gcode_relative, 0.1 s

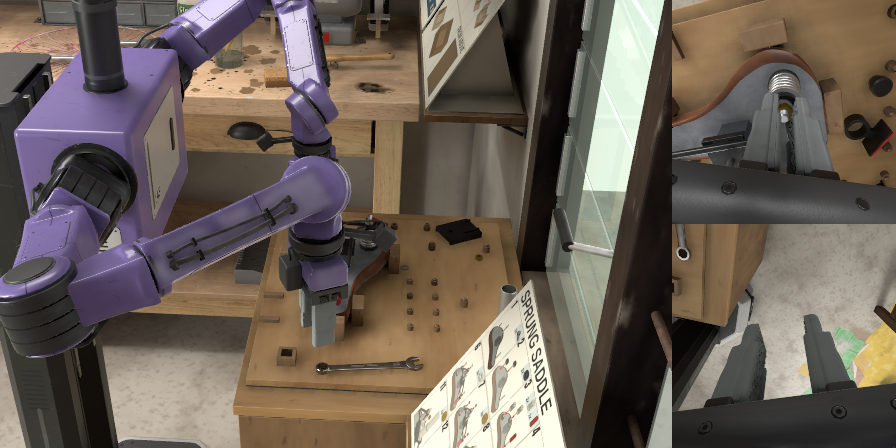R 409 -350 1038, 0 0 -100, 42 -91 0, 34. L 361 126 924, 0 0 -100, 40 92 0, 12. Base. Camera 489 -1302 1793, -5 85 -53, 100 6 1

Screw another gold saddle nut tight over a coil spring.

T2 G91 G1 X0.0 Y0.0 Z0.0 A0.0 B0.0 C0.0 S0.0
